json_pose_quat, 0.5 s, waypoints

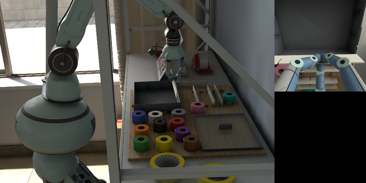R 419 -37 114, -4 3 -100, 66 75 -1, 0, tips 0 -6 146, 6 3 146, -9 6 147. Base. Camera -1 -1599 736, 15 91 -39, 98 -19 -5
{"arm": {"position": [0.419, -0.037, 0.114], "rotation": [0.023, -0.350, -0.936, -0.006], "gripper": 0.000, "thumb": [0.000, -0.006, 0.146], "index": [0.006, 0.003, 0.146], "middle": [-0.009, 0.006, 0.147]}, "base": [0.000, 0.000, 0.000]}

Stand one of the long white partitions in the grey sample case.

{"arm": {"position": [0.378, -0.011, 0.099], "rotation": [-0.013, -0.355, -0.934, -0.019], "gripper": 0.009, "thumb": [0.000, 0.010, 0.136], "index": [-0.013, -0.007, 0.131], "middle": [0.012, -0.007, 0.132]}}
